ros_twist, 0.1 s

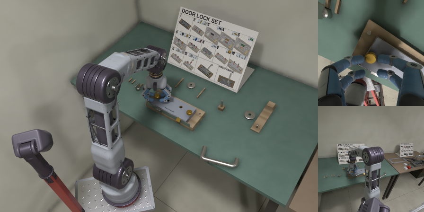R 642 -232 63, -6 8 -99, -26 -96 -6, 28, tips 18 -22 130, 18 22 131, -18 21 130, -18 -21 130. Base. Camera -295 -185 1143, 64 -3 -77, -17 -98 -10

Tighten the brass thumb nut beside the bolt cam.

twist: {linear: {x: 0.008, y: -0.041, z: -0.003}, angular: {x: 0.09, y: -0.23, z: 2.27}}
gripper: {position: 0.028}
thumb: {thumb_x: 0.000, thumb_y: 0.000, thumb_z: 0.000}
index: {index_x: 0.000, index_y: 0.000, index_z: 0.000}
middle: {middle_x: 0.000, middle_y: 0.000, middle_z: 0.000}
ring: {ring_x: 0.000, ring_y: 0.000, ring_z: 0.000}
cmd_vel: {linear: {x: 0.000, y: 0.000}, angular: {z: 0.00}}
